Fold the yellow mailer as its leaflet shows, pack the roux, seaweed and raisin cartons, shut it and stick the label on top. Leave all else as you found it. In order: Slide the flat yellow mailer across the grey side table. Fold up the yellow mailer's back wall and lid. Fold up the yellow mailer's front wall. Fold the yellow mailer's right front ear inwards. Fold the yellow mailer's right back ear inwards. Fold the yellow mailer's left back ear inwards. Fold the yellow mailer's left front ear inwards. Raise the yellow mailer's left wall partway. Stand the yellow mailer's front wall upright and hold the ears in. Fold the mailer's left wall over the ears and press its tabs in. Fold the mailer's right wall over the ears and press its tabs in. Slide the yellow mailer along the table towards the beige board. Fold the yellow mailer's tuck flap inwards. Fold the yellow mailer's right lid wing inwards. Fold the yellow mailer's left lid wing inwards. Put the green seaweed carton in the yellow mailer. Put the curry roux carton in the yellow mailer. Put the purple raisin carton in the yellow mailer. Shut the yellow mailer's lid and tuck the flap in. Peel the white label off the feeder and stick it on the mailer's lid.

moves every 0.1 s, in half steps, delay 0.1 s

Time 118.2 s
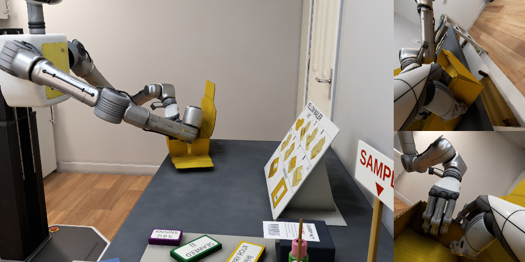C516 R492616672499583556500444583035t515526634i526581635m506574635r489575631e428569576 L479626680538592492500509600006t517461634i525438636m506440635r488439631e398604762

R495480498i498482497 Lt503467485i497519492m500510495r500504499
R493460484495504498500i499492499 Lt505459477i496525487m499513493r500505498
R488446464497508499500i501507502 Lt504460478m499513493
R483446439499512498500i501510502 Lt504460478m499514493r501505498
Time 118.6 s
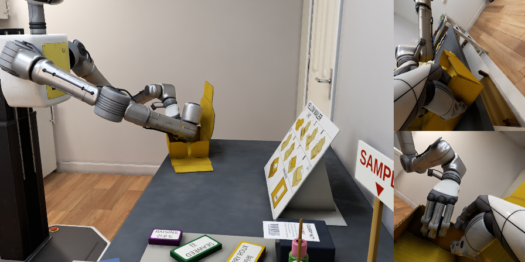C516 R491611670501584554502446584027t515526634i524565633m506574635r489575631e427564567 L479626680538592492500509600003t517458634i525438635m506440635r488440631e398604762

R480450421502516499500i501508501 Lt504461478
R477454411500518500500i500504501 L497498499500502500500t504461478
R475456412500518500500 L498498501500508500500t504461478
R483468439501512502500 L502498504500512500500t504461479
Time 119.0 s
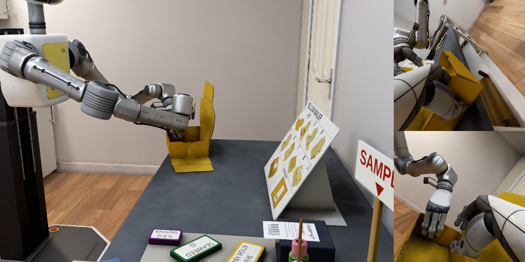C516 R488600653508584553512446583032t515526634i525574635m506574635r489575631e419557545 L479626680537592491502509600003t517458634i525438635m506440635r489441631e399603762

R491486476501504502500 L502498504500512500500t504461479
L502498504500512500500t504461479
L500498504500512500500t504461479
L499498503500510500500t503461479
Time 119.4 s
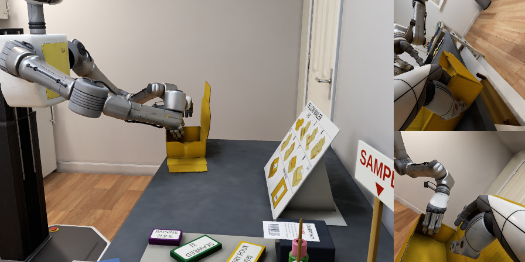C516 R486598647510584553516446583032t515526634i524575636m506574635r489575631e417556542 L479626681537592488510508599003t517458634i525438635m506440635r489441631e401601764

R497498499 L499498503500508500500t503461479
L498498501500508500500t503461479
L498498501500508500500t503461479
L498498501500506500500t503461479
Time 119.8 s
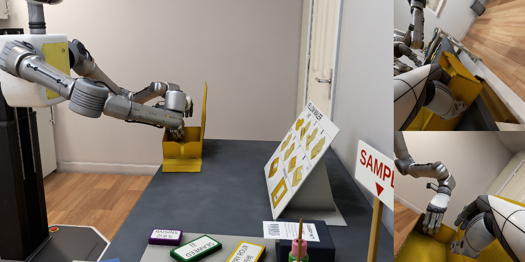C516 R486598647510584553515446583032t515526634i524575636m506574635r489575631e417556542 L480626681535592486517508598003t517458634i525438635m506440635r489441631e403599765

Lt503461479
Lt503461479
Lt503461479
Lt503461479
Lt503461479m500514492
L500498500t503461479
Lt503461479
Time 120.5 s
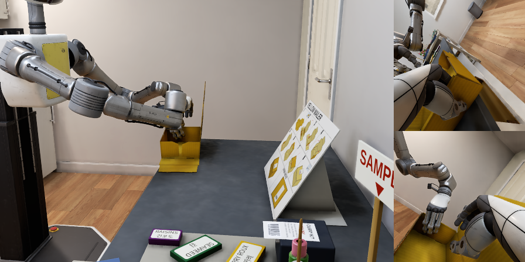C516 R486598647510584553515446583032t515526634i524575636m506574635r489575631e417556542 L480626681535592485519508598003t517458634i525438635m506440635r489441631e403598765

L498498501t503461479
Lt503461479
Lt503461479
Lt503461479
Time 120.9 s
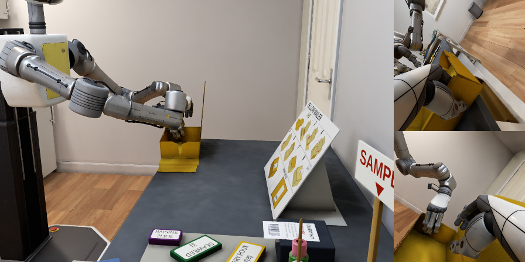C516 R486598647510584553515446583032t515526634i524575636m506574635r489575631e417556542 L480626681535592485519508598003t517458634i525438635m508440635r489441631e403598765

R491500489504502498500t500498500i500502500m500503500r500503500 Lt501473488i497517493m498509495r500503499
R466506454511508495500 L497498499502496499500t500493498i499504499m500502499r500501500
R443510423517512494500 L498498496504494498500t500501500i500499500m501500500r500499500
R432514408522514495500t499497500i500503500m500503500r500503500 L498498495504494498500m501500500
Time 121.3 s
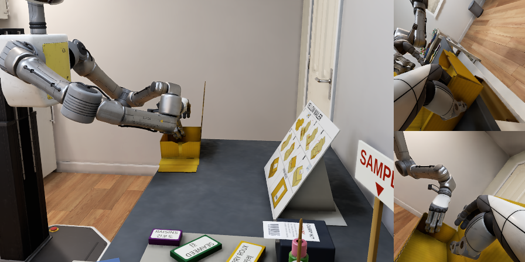C516 R480599639515580558518440578035t514525634i524577636m506577635r489578631e407562533 L480626681536592487517507598006t517460634i524438636m508439635r489440631e403599765

R432514408522514495500m500502500r500502500 L498498495502494499500
R435516411522514495500t499496500i500504500m500504500r500504500 L497498497502494499500
R435518415522514495500t500498500i500502500m500501500r500501500 L497498499503494501500t500501500i500497500m500497500r500497500
R436526417519516494500t499496500i500504500m500504500r500503500 L499494498503494503500t499506499i500493499m500493499r500494500
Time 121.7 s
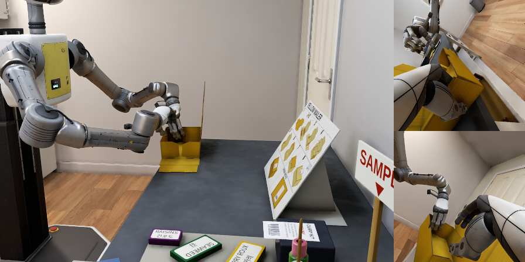C516 R468601622524571567522429567042t514522634i524580636m506580635r489581631e388573522 L480626681536593490513505599007t517461634i524437636m508438635r489439631e402599764

R438534416519516494500 L501488497504494505500t500503500i500497500m499496500r500496500
R440546422519516494500 L501476497506496513500t499505500i500496500m499495500r500495500
R444556425516516493500 L502462499507496521500i500497500r500496500
R447562427516516491500 L504450498507498530500t499506500i500494500m500494500r500493500
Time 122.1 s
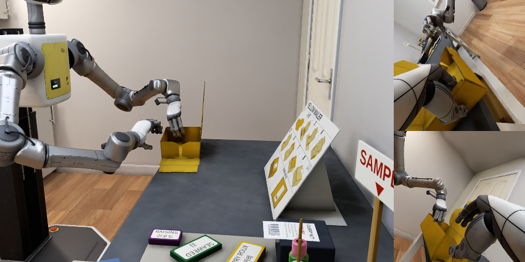C516 R455611603537559572526419552048t513519634i524583636m506583635r489583631e355587518 L480621680528596496509502600019t516467634i524431635m507431635r489432631e408596763

R450568433516514493500 L505444498506498532500t500502500i500498500m500498500r500497501
R458576442515512493500 L506446495504496533500t499505500i500496500m500496500r500495501
R470584452512508492500 L507452490502490528500t500503500
R483596468510504493500 L510464482502482519500t499506500i500494500m500494500r500494500
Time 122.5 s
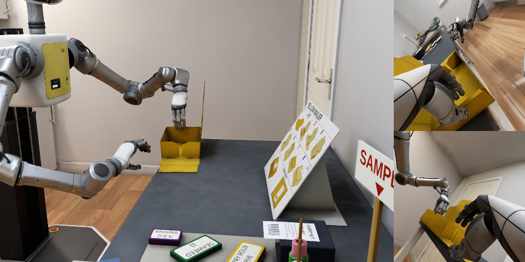C516 R446626590547548574525412541048t513518634i524583636m506583635r489583631e340597524 L480610679505600499504500600029t515471634i524426635m507427635r489426632e420587759

R495602485509502496500 L511478475500474511500t500502500i500498500m500498500r500498500
R505606498 L512488468500468504500t499504500i500495500m500496500r500496500
R509592505 L511494466498464501500i500498500e500522471
R505550506 L508500465499462498500t499506500i500494500m500494500r500494500
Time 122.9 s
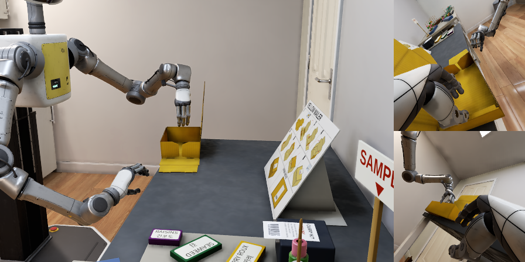C516 R447648588548543576523410536048t513518634i524583636m506583635r489583631e346607534 L483607672499600500481500598037t514476634i524421635m507422635r489422632e423588753

L505506467499464498500t500502500i500498500m500498500r500498500
R498498501 L502510466499464498500t499505500i500495500m500496500r500496500
L501518469499466498500t500502500i500498500
L501534473500472500500t499505500i500495500m499495500r500495500
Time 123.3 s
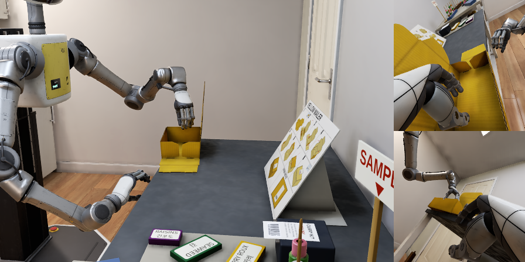C516 R447650588548544576524410537048t513518634i524583636m506583635r489583631e347607535 L484610665500600500456500590047t514480634i524416635m507418635r489418632e421594747

L500552480500480500500t499507500i500493500m499493500r500493500
L499574489501488497500t498510500i500491500m500491500r500491500
L498582496i500494500
L498558501i500498500
